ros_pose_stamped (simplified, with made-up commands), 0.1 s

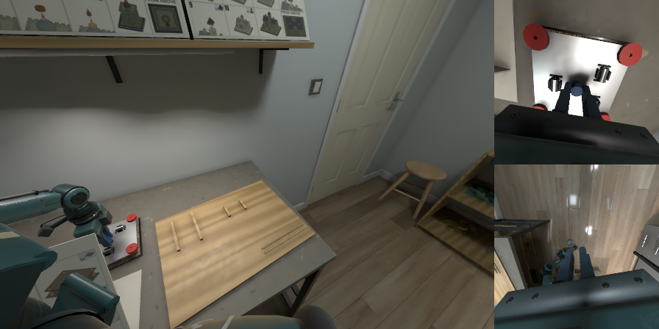R 286 -467 280, 0 -1 -100, -50 -86 1, 12. L 248 584 48, 0 0 -100, 69 72 0, 21. Base. Camera 112 28 582, 77 27 -58, 33 -94 0
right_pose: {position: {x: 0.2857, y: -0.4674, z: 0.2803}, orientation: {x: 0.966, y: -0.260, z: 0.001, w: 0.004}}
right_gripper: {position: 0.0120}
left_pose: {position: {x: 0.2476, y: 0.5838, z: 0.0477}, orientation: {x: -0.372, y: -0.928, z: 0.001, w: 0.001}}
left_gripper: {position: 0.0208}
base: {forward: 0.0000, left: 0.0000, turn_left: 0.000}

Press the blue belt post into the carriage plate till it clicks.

right_pose: {position: {x: 0.2863, y: -0.4669, z: 0.2807}, orientation: {x: 0.966, y: -0.260, z: 0.001, w: 0.004}}
left_pose: {position: {x: 0.2476, y: 0.5838, z: 0.0437}, orientation: {x: -0.373, y: -0.928, z: 0.001, w: 0.003}}
left_gripper: {position: 0.0127}
